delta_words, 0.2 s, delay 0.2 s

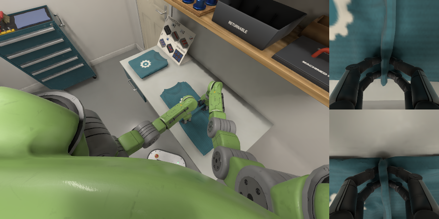R 319 812 430, 0 100 0, 53 0 -85, 14, tips 18 -16 146, 18 14 145, -18 14 145, -18 -13 145. L 146 812 319, 0 100 0, 54 0 -84, 13, tips 18 15 145, 18 -14 144, -18 -14 145, -18 14 145. Base. Camera 829, 0 90 44, 100 0 0

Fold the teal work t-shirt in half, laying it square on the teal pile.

R down 4 near 1 tipaway 0 close 14t500526487i500466480m500465480r500535479 L down 3 tipaway 0 close 13t500475489i500533483m500534482r500466482
